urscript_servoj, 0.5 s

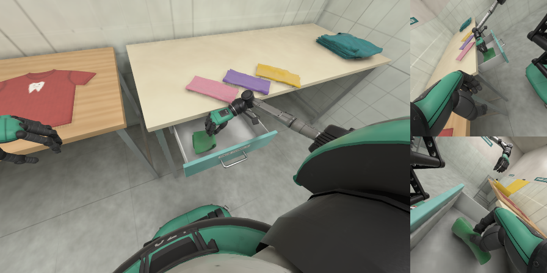R joints 32 50 -37 77 116 -74 -95, 453 -227 739, 0 36 -93, 0 93 36, 3, tips 20 33 125, 21 51 126, 8 50 126, -13 47 122, -28 49 109. L joints 53 83 -47 111 120 -65 -58, 427 271 931, 1 -10 -100, -25 96 -10, 35, tips 15 -22 124, 21 -72 125, 4 -72 125, -12 -72 122, -28 -75 109. Torso joints 228. Base. Head -23 49. Camera 132 -30 1266, 49 -26 -83, -39 -92 6
servoj([0.5630, 0.8798, -0.6382, 1.3467, 2.0221, -1.2871, -1.6555]) # right
rq_move(247) # right
set_thumb([0.020, 0.033, 0.125]) # right
set_index([0.021, 0.051, 0.126]) # right
set_middle([0.008, 0.050, 0.126]) # right
set_ring([-0.013, 0.047, 0.122]) # right
set_little([-0.028, 0.049, 0.109]) # right
servoj([0.9263, 1.4536, -0.8226, 1.9301, 2.1027, -1.1279, -1.0127]) # left
rq_move(161) # left
set_thumb([0.015, -0.022, 0.124]) # left
set_index([0.021, -0.072, 0.125]) # left
set_middle([0.004, -0.072, 0.125]) # left
set_ring([-0.012, -0.072, 0.122]) # left
set_little([-0.028, -0.075, 0.109]) # left
set_torso([0.228])
set_base([0.000, 0.000, 0.0000])
set_head([-0.3999, 0.8486])

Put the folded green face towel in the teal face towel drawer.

servoj([0.5619, 0.9318, -0.5924, 1.3725, 2.1564, -1.3441, -1.6583]) # right
rq_move(255) # right
set_thumb([0.020, 0.068, 0.107]) # right
set_index([0.019, 0.028, 0.114]) # right
set_middle([0.005, 0.038, 0.119]) # right
set_ring([-0.013, 0.048, 0.122]) # right
servoj([0.9242, 1.4522, -0.8244, 1.9290, 2.1013, -1.1262, -1.0141]) # left
rq_move(162) # left
set_middle([0.004, -0.073, 0.125]) # left
set_ring([-0.012, -0.072, 0.121]) # left
set_little([-0.027, -0.075, 0.109]) # left
set_torso([0.229])
